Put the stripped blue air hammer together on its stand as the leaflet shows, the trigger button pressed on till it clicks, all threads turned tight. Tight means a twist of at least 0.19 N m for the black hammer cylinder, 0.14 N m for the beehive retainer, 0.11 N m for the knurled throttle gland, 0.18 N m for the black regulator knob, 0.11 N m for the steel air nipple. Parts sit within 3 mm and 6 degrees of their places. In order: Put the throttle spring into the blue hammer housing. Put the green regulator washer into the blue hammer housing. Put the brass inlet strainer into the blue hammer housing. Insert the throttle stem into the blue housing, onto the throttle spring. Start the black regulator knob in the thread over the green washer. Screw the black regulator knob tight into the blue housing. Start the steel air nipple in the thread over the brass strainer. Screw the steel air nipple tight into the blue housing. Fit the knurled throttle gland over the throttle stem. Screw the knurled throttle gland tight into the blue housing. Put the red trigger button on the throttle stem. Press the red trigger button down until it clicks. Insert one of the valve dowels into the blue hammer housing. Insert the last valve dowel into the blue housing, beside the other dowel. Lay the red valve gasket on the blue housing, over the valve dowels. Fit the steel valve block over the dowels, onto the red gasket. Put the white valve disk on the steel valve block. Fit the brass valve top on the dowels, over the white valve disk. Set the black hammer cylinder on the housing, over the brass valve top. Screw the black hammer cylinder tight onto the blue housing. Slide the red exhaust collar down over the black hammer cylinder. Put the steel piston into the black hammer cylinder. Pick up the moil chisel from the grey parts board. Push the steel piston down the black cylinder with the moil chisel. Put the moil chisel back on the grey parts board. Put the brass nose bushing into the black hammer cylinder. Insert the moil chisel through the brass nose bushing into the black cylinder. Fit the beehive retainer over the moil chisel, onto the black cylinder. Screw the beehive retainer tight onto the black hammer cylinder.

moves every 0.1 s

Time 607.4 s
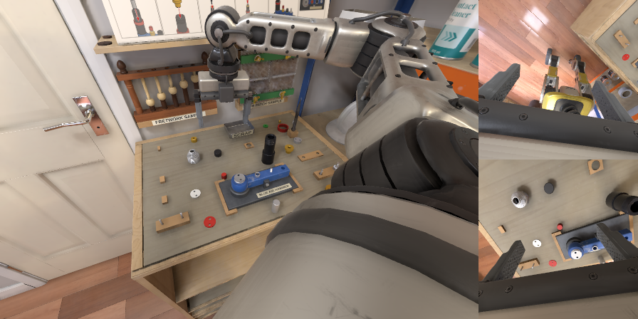C544 R488569361494600505598504521110e561520342 L424526249500600500566500575110e399486182 E451544

R500497505503507497500e495492501
R500498504503506498500e495495501
R500498504502505499500e498495500
R500498503502504499500
R500498502501503499500
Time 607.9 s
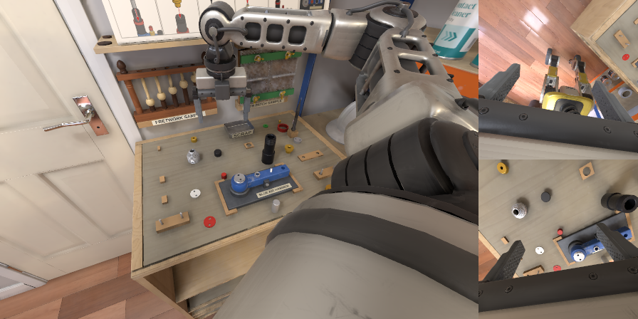C544 R487568363498599510599500512110e559517343 L424526249500600500566500575110e399486182 E451544

R500499501501502499500
hold
hold
R505502504500500500496 L496505495500503500483
R510504509500501501486 L491511489500508500467
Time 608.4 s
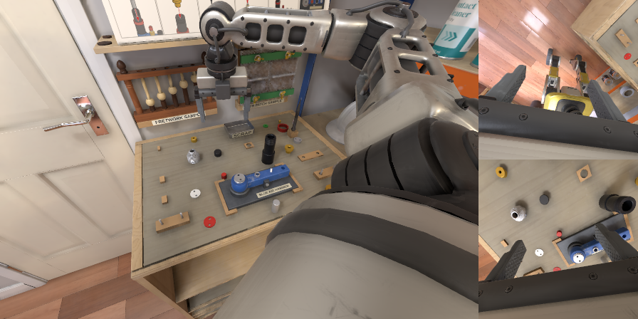C544 R489568365499599511599500510096e559517343 L423528247500600500568500573080e399486182 E451544

R517505516501503501500 L483519480500514500500
R523507522502504500491 L477525473500518500483
R527508525503504500500 L474530469500521500500
R528509526503504500491 L472531468500522500483
R528509527503504500500 L472532467500523501500e502534461
